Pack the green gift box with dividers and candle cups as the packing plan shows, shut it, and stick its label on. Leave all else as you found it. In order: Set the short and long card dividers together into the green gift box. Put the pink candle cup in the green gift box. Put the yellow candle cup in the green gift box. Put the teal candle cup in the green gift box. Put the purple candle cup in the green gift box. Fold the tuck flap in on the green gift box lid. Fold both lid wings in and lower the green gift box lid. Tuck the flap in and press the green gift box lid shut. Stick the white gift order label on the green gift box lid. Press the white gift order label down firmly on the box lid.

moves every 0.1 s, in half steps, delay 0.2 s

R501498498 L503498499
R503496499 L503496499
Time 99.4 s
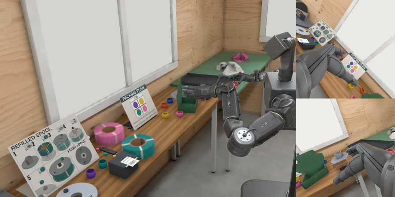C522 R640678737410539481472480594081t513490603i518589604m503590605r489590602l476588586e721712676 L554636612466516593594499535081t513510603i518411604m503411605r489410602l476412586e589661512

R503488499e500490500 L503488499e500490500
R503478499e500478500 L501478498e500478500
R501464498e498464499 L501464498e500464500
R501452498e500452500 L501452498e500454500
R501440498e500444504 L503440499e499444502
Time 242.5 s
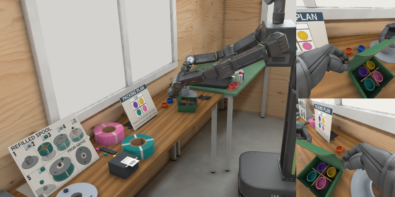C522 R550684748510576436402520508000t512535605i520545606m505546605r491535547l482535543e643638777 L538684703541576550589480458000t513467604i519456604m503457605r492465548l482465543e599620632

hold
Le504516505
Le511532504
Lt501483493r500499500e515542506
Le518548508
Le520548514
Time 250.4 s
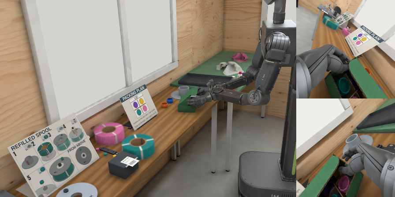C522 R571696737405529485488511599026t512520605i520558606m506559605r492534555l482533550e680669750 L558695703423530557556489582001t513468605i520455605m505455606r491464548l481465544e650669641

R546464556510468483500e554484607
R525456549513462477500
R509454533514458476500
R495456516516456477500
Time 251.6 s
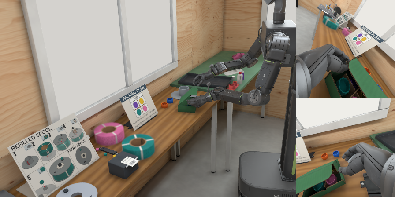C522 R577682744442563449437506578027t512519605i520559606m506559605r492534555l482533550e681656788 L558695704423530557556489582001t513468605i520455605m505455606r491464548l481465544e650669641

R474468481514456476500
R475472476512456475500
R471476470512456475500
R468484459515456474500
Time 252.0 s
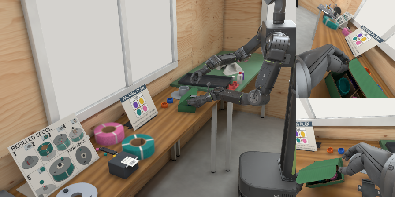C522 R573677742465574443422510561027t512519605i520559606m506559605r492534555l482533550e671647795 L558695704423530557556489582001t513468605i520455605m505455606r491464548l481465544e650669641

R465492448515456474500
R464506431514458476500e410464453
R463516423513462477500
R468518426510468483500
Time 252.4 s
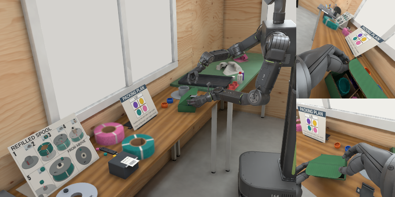C522 R569676736490582443411518542027t512519605i520559606m506559605r492534555l482533550e659639794 L558695704423530557556489582001t513468605i520455605m505455606r491464548l481465544e650669641

R474516441508476486500
R485510461
hold
hold
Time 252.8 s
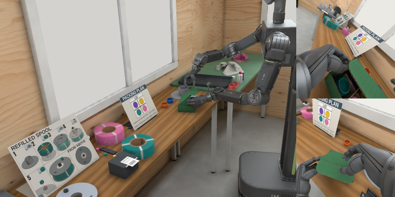C522 R564679725508585448408526528027t512519605i520559606m506559605r492534555l482533550e647636785 L558695704423530557556489582001t513468605i520455605m505455606r491464548l481465544e650669641

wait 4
R500500500
hold
hold
R500502500500498500500
R504510500500496500500
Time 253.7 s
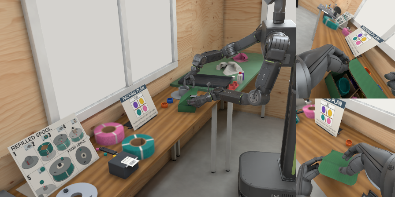C522 R563679723509585448407526527027t512519605i520559606m506559605r492534555l482533550e645635782 L558695704423530557556489582001t513468605i520455605m505455606r491464548l481465544e650669641

R507518500501494498500
R508526498
R507528500499496497500
R505524499
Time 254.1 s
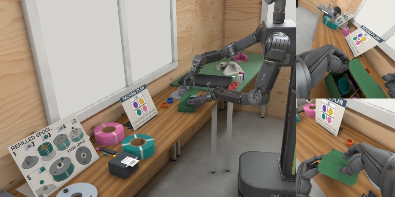C522 R564681724511585449407527525027t512519605i520559606m506559605r492534555l482533550e645636782 L558695704423530557556489582001t513468605i520455605m505455606r491464548l481465544e650669641

R504520500
R503512499
L502500501
hold
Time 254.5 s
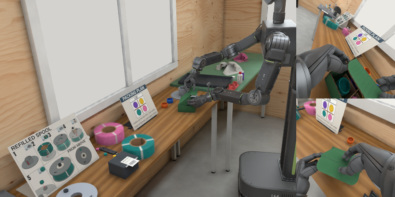C522 R564685723512585448407528523028t512518605i520559606m506559605r492534555l482533550e645637781 L558695704423530557556489582001t512468604i520455605m505455606r491464548l481465544e650669641

Rt500502500
Rm499501501
Rt500503500 Lt502494498l501500501
Lt502495499m500506498
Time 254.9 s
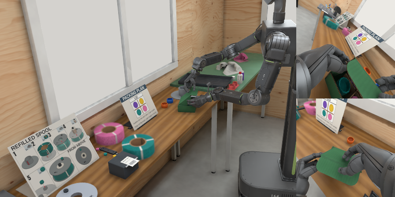C522 R564685724512585448407528523028t512518605i520559606m506558604r492534555l482533550e645637781 L559696704423530557557489582001t512468604i520455605m505455606r491464548l481465544e650669641

Rt500503499m499502501 Lt501498500m500502499l500500499
Rt500503499 Lt500501500i500499500m500499500l499500499
Rt500503499m500502502 Li500498500
Lt500502499i500497500m500498499
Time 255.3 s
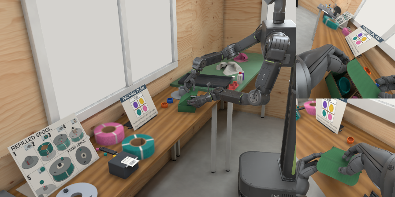C522 R564685723512585448407528523027t513519605i520559606m505559605r492534555l482533550e645637781 L559696704423530557557489582002t512469605i520455605m505454607r491464548l482465544e650669641

Li500497500m500498499
Lt500506500i500494500m499493499r500500501l501500501
Li500494501m500493500
Rm500501500 Li500495501m500495500r500502503l501501504
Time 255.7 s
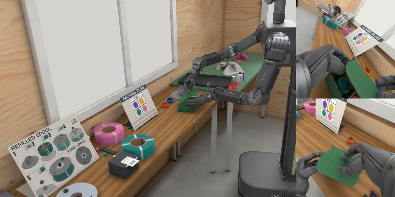C522 R564685724512585448407528523026t513520604i520559606m505560606r492534555l482533550e645637781 L558696704424530557557489582007t512471604i520452605m505451606r491464548l481466543e650669641

Lt501502500r500501503
Ll500500502
Rt500500501 Li500499500r500500502l500500501
Ll500500501
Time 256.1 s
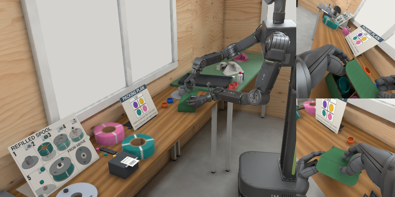C522 R564685724512585448407528523026t513521604i520559606m505560606r492534555l482533550e645637781 L559695704424530557557489582018t512476604i520446606m505445606r491465552l482467547e650669641

Lr500500502
Rt499499500m500499499 Ll500500501
Lr500500502l501500501
hold
hold
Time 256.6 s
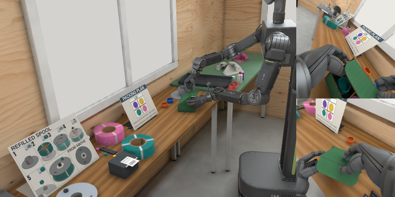C522 R565685724512585448407528523026t513520605i520559606m505559605r492534555l482533550e645637781 L558696704424530557557489582019t512476604i520446606m505445606r492465554l482467549e650669641

Lr500501501l500500501
hold
L501500498
Ll500501501
Rt499499499
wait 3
Rt500501501
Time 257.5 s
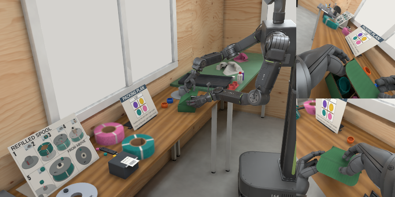C522 R565685723512585448407528523027t512519604i520559606m505559605r492534555l482533550e645637781 L558696704424530557557489582019t512476604i520446606m505445606r492466556l482467551e650669640

L511500497
L529502494
L544502484498502499500
L555500469498504499500
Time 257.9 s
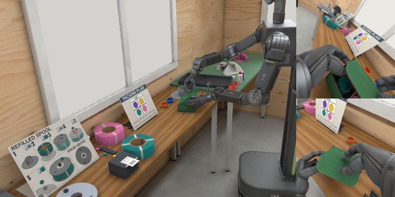C522 R565685724512585448407528523027t512519605i520559606m505559605r492534555l482533550e645637781 L559696703424530557557489582019t512476604i520446606m505445606r492466556l482467551e651669640

L546490448492512498500e548506437
L526478427486522496500e533494411
L498470427481532496500
Rt501500499 L476470445477538496500
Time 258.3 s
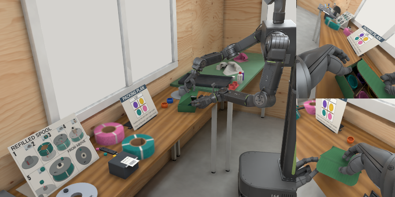C522 R565685724512585448407528523027t512519605i520559606m505559605r492534555l482533550e645637781 L566696698426533559559490580019t513476604i520446606m505445606r492466556l482467551e656670634

L463478472475542495500
L455484490472542496500
L451488504472544496500
Rt499500501 L449490512473544494500
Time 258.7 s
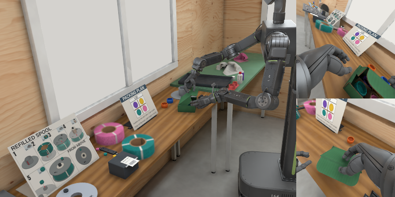C522 R565685723512585448407528523027t513519604i520559606m505559605r492534555l482533550e645637781 L563692690440542568574498567019t513476604i520446606m505445606r492466556l482467551e655666620

L449492517473544494500
L449492517473544494500e403440476
Rt499500500 L448492518473544494500e400434482
L448492518473544494500e399428488
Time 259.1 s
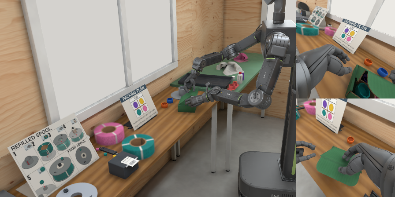C522 R564685723512585448407528523027t513519605i520559606m505559605r492534555l482533550e645637781 L556691693458554573588504547019t513476604i520446606m505445606r492466556l482467551e642660614

L447494520473542494500e402424499
L449494521473542494500
L451496529473542494500
L455498539472544493500
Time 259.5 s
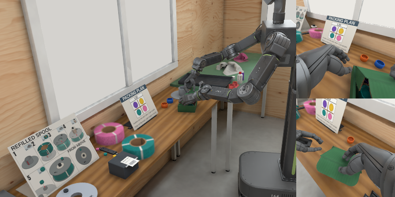C522 R564685723512585448407528524027t513519605i520559606m505559605r492534555l482533550e645638781 L548691697478566572597506524019t513476604i520446606m505445606r492466556l482467551e627650612

L461502551473542494500
Rt499500499 L468506564473540494500
L476510578475536495500
L483512589477534496500
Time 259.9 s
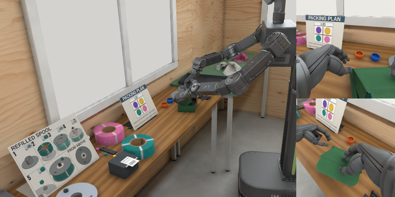C522 R564685723512585448407528524027t513519605i520559606m505559605r492534555l482533550e645637781 L542692703496576565600505500019t513476604i520446606m505445606r492466556l482467551e612637617

L489514591480530498500
Rt499501500 L494512579483524497500
L496506560488516500500
Rm500500501 L496500535493510500500
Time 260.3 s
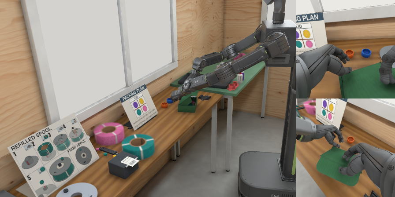C522 R564685723512585448407528524027t513519604i520559606m505559605r492534555l482533550e645637781 L540695717510583555598501481019t513476604i520446606m505445606r492466556l482467551e601626634

hold
Rt499501501
hold
hold
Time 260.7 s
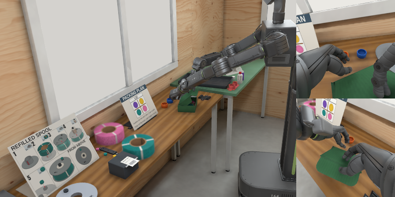C522 R565685724512585448407528524027t512519604i520559606m505559606r492534555l482533550e645637781 L538696722513585551597500475019t513476604i520446606m505445606r492466556l482467551e599621646

hold
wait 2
R504502498503500506500t500500499 L513504501t500498500i500504500m500503500
R505504499504500514500m500500499 L522508506500498500500t500496500i500506500m500506500
R508504498504498516500 L527514509t500496500i500506500
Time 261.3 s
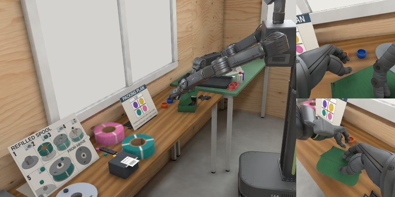C522 R565685724512585448407528523027t512520605i520559606m505559606r492534555l482533550e645637781 L538696723513585551597500475019t513476604i520446606m505445606r492466556l482467551e599621646

R510504499505498519500t501500500 L529516510t500496500i500506499m500506499
R508504498504500521500 L527516506t500496500i500506499m500506499
R509504496504500521500 L521514503t500496500i500505500m500505500
L517512498t500496500i500504500m500504500
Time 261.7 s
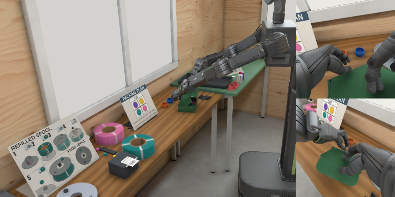C522 R565686723507587450405521523027t513519604i520559606m505559605r492534555l482533550e647639783 L541698724513585551597500476008t513472604i520452605m505451605r492466556l482467551e600624645

Rt499501500 L514512496t500496500m500503500
L511510497t499498501
Rt499501500 Lt499499501
Lt499499500i499505499m500503499r500500499l501500499
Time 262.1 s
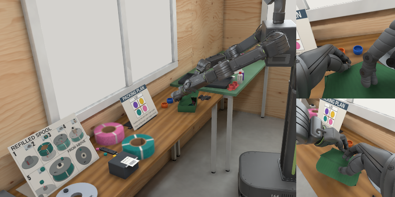C522 R566686723499588452404512524027t513519604i520559606m505559605r492534555l482533550e650641784 L544700724513585551597500476000t514464604i520457606m505457605r492466556l482467551e601626644

Lt499493497i497508497m500507497r500500498l501500498
Lt499491495i497511496m500508496r500500497
Lt499497498i498507497m500504498l500500498
Rt500502500 Lr500500498l500500498
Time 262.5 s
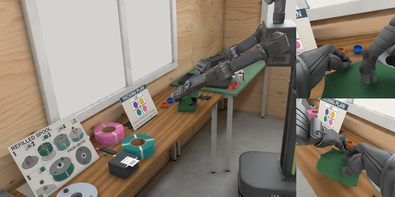C522 R566686723499588452404512524028t513519604i520559606m505559605r492534555l482533550e650641784 L544700724512585551597500476000t515461603i521456606m505458605r492467555l482467550e601627644

R503500499501500503500 Lt499497499r500499498
R503502499505500507500t500503500 Ll500499499
R505502499508500514500 L507504500
R506504497514500524500e512512503
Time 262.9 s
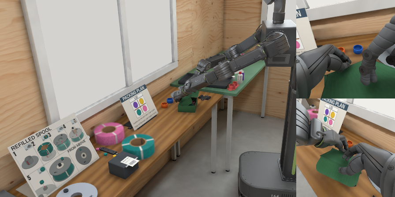C522 R566686723498588452404511524028t513518605i520559606m505559605r492534555l482533550e650641784 L544701724512585551597500476000t514461603i521457606m506459605r492466552l482467547e601627644

R509506496519500532500t499503499
R510510494525500537500t499504499
R510512494527502541500
R507514495530504540500t498504499 L504506500
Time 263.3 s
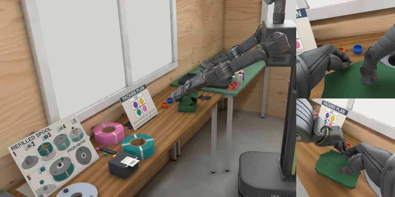C522 R566687723488590459403498524028t513518605i520559606m505559605r492534555l482533550e652642784 L544701724512585551597500476000t514461603i521456606m506458605r492466551l482466547e601627644

R502516497528504539500t498505499
R499514497525504533500
R496514500520504525500t497507499
R496512500513504517500
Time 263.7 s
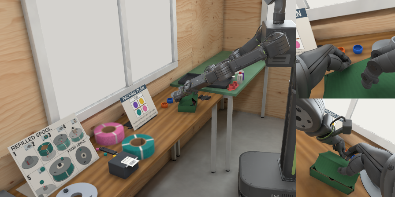C522 R567689723468591473406474523030t514517605i520559606m505559605r492534555l482533550e657648782 L544701724512585551597500476000t514461603i521456606m506458605r492466551l482466547e601627644

R495508501508502509500t497509499 Lm499504498
Rt497511499
R496504502
Rt498513498
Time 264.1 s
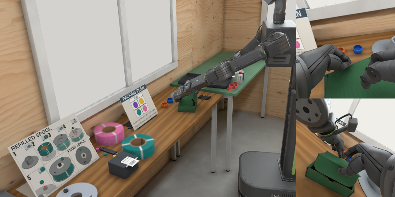C522 R567690723461590480409465522032t513514605i520559606m505559605r492534555l482533550e659651779 L544701724512585551597500476000t514461603i521456606m506458605r492466551l482466547e601627644

Rt498514498 L507508500
hold
Rt499514498
Rt499515497
R494502503
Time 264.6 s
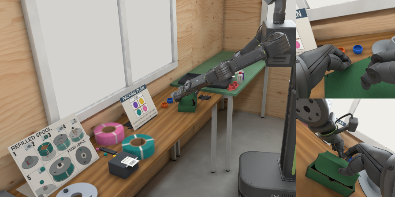C522 R567690723460590480409465522030t512516605i520559606m505559605r492534555l482533550e659652779 L544701724512585551597500476000t514460603i521456606m506457605r492466551l482466547e601627644

R491504504t499516497
R485504505501498503500
Rt500515497
Rt501516497
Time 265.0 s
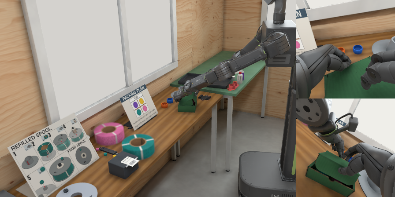C522 R567690723460590480409465522029t512517605i520559606m505559605r492534555l482533550e659652779 L544701724512585551597501476000t514460602i521456606m506457605r492466551l482466547e601627644

hold
Rt501516496
Rt501516496
hold
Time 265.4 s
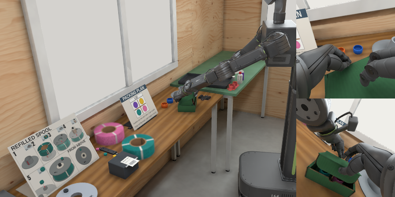C522 R566690723460590480409464521028t512518605i520559606m505559605r492534555l482533550e659651779 L544701724512585551597501476000t514459602i521456606m506456606r492466551l482466547e601627644

hold
hold
Rt500511498
hold
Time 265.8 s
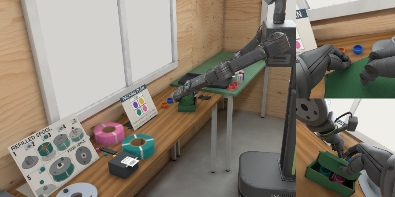C522 R566690723460590480409464521024t513522603i520559606m505559605r492534555l482533550e659651779 L544701724512585551597501476000t514459602i521456606m506456606r492466551l482466547e601627644

Rt500510499
Rt500509499
Rt500509499
Rt500509499
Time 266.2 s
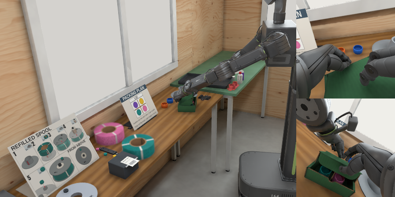C522 R566690723460589480409464521024t513522604i520559606m505559605r492534555l482533550e659651779 L544701724512585551597501476000t514459602i521456606m506456606r492466551l482466547e601627644

R495508501498500496500t500509499
R496512502494498494500
R498516503490496490500t500509499 L504510500498498499500
R498520503487496486500t500508499
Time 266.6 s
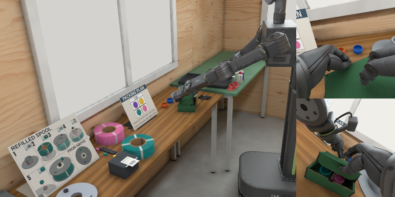C522 R566690723460590480409465521025t512521604i520559606m505559605r492534555l482533550e659651779 L544701724512585551597501476000t514459602i521456606m506456606r492466551l482466547e601627644

R498524503489496487500
R501526503 L505510499501498498500
R502526501500498500500
R504524500508500509500t500509498e508512491 L505510499501496498500
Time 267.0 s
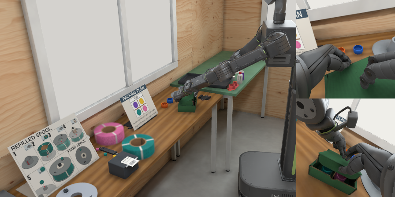C522 R566693723467591474406472521026t512520605i520559606m505559605r492534555l482533550e658650781 L544701724511585551597501477000t514460602i521456606m506456606r492466551l482466547e601628644

R503522499513502514500
R503520499513504517500
R501516498 L506512501
R500512500507502508500
